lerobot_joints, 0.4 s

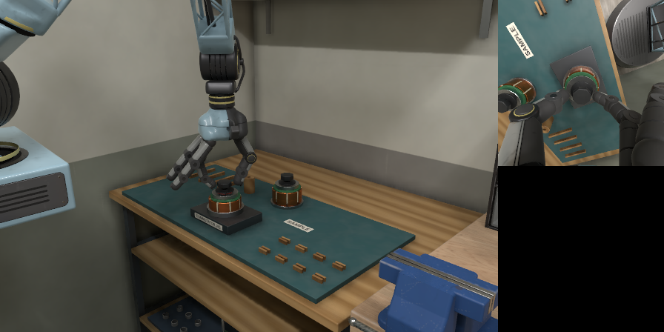R joints 36 38 45 127 -49 35 -112, 566 16 121, 0 1 -100, -92 38 1, 42, tips 0 -34 176, 30 123 159, 0 32 178, -30 124 157. Torso joints 588. Camera -25 -826 497, 59 74 -32, 78 -63 -3
{"j1.pos": 35.8, "j2.pos": 38.1, "j3.pos": 44.8, "j4.pos": 127.0, "j5.pos": -49.3, "j6.pos": 34.5, "j7.pos": -111.5, "grip.pos": 28, "thumb_x.pos": 0.0, "thumb_y.pos": -33.8, "thumb_z.pos": 176.0, "index_x.pos": 30.3, "index_y.pos": 122.6, "index_z.pos": 158.9, "middle_x.pos": 0.0, "middle_y.pos": 31.8, "middle_z.pos": 177.7, "ring_x.pos": -30.3, "ring_y.pos": 124.3, "ring_z.pos": 157.3, "t1.pos": 587.8}

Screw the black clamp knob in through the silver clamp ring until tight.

{"j1.pos": 35.8, "j2.pos": 38.1, "j3.pos": 44.8, "j4.pos": 127.0, "j5.pos": -49.2, "j6.pos": 34.5, "j7.pos": -111.3, "grip.pos": 21, "thumb_x.pos": 0.0, "thumb_y.pos": -27.4, "thumb_z.pos": 175.9, "index_x.pos": 30.3, "index_y.pos": 124.6, "index_z.pos": 156.9, "middle_x.pos": 0.0, "middle_y.pos": 26.9, "middle_z.pos": 177.7, "ring_x.pos": -30.3, "ring_y.pos": 124.5, "ring_z.pos": 157.7, "t1.pos": 587.8}
